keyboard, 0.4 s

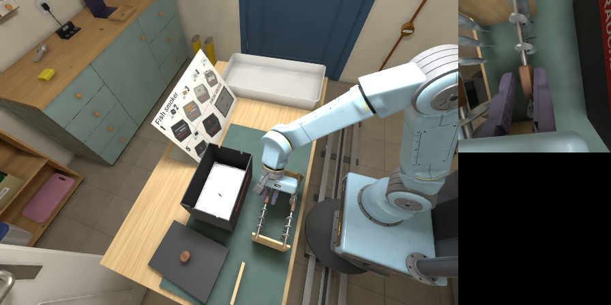R 56 640 204, -20 81 -54, -94 -1 34, 21. Camera 785, -8 86 51, 100 9 0

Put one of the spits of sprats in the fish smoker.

> a1 f2 s2
